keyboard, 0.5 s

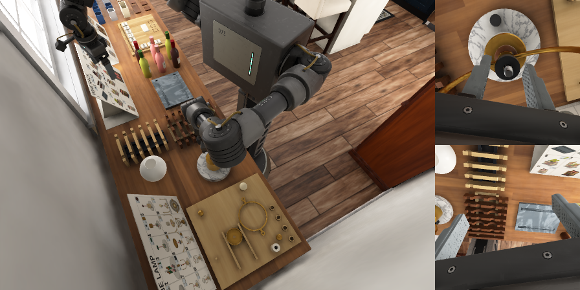R -426 614 675, 0 100 0, -72 0 69, 110. L -15 902 480, 21 98 -1, -5 0 -100, 42. Base. Camera 1079, 0 87 49, 100 0 0

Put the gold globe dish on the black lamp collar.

L> a33 r19 s6 z39
